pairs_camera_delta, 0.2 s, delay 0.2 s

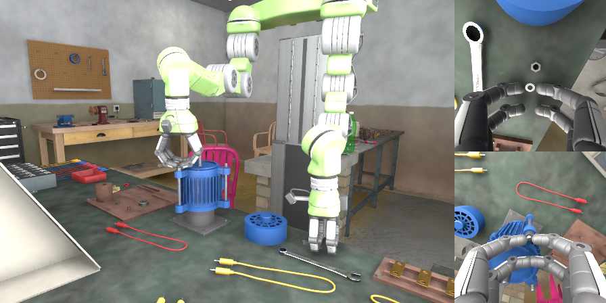R -122 40 775, 1 97 26, -99 -4 16, 6, tips 18 -12 131, 18 11 132, -18 5 129, -18 -5 129. L 235 233 702, 7 99 14, 43 -16 89, 16, tips 18 16 130, 18 -16 131, -18 -15 130, -18 15 131. Base. Camera 356, 1 -98 -18

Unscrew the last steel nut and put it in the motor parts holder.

R: position x=-7 y=+2 z=+1 rotation rx=+0.3 ry=-21.7 rz=-3.7 grip=-6 thumb thumb_x=+0 thumb_y=+14 thumb_z=-10 index index_x=+0 index_y=-23 index_z=-17 middle middle_x=+0 middle_y=-17 middle_z=-12 ring ring_x=+0 ring_y=+17 ring_z=-12 | L: position x=+0 y=+0 z=+0 grip=+1 thumb thumb_x=+0 thumb_y=-1 thumb_z=+0 index index_x=+0 index_y=+0 index_z=+0 middle middle_x=+0 middle_y=+0 middle_z=+0 ring ring_x=+0 ring_y=+0 ring_z=+0 | base forward=+0 left=+0 turn_left=+0.0
